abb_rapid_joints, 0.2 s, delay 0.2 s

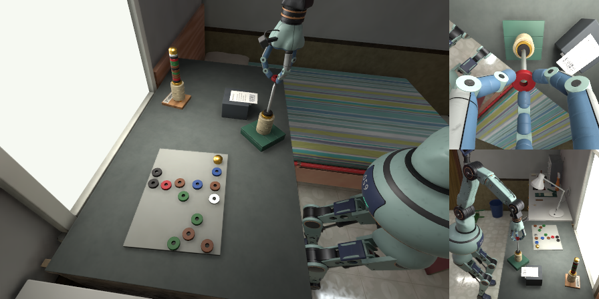R joints 22 12 103 4 57 46, 414 -167 258, 0 0 -100, 34 -94 0, 25, tips 0 -21 146, 18 10 146, -17 10 146. Torso joints 263. Base. Camera 445 460 573, 12 -66 -74, -97 -24 5
MoveAbsJ [22.1,11.9,103.4,3.8,56.8,46.2], vmax, fine, tool0;
g_MoveTo 24.9;
Set_thumb [0.0,-20.7,145.9];
Set_index [17.9,10.1,145.6];
Set_middle [-17.5,9.9,145.6];
Set_torso [263.2];
Set_base [0.0,0.0,0.0];

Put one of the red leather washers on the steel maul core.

MoveAbsJ [21.9,13.3,104.9,3.9,53.8,46.1], vmax, fine, tool0;
g_MoveTo 10.1;
Set_thumb [0.0,-9.0,141.0];
Set_index [4.2,1.0,138.6];
Set_middle [-3.8,0.3,138.2];
Set_base [-0.2,-0.2,0.0];
